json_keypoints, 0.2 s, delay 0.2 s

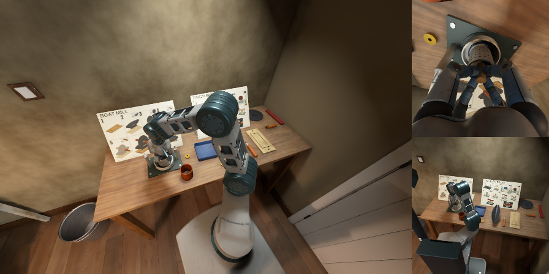R 540 154 108, 31 7 -95, 50 84 22, 17, tips 0 -17 157, 19 0 156, 0 19 157, -17 0 157. Base. Camera 13 129 715, 63 -30 -72, -42 -91 0
{"arm": {"points": [502.8, 146.3, 221.8, 530.9, 138.8, 103.9, 549.3, 170.1, 112.2], "thumb": [0.0, -17.1, 156.8], "index": [19.0, 0.0, 156.3], "middle": [0.0, 19.2, 156.8], "ring": [-17.1, 0.0, 157.2]}, "base": [0.0, 0.0, 0.000]}

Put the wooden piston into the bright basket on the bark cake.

{"arm": {"points": [502.8, 146.4, 221.4, 530.8, 138.5, 103.4, 549.7, 170.6, 111.9], "thumb": [0.0, -19.2, 156.9], "index": [21.1, 0.0, 156.4], "middle": [0.0, 20.3, 156.9], "ring": [-18.3, 0.0, 157.2]}}
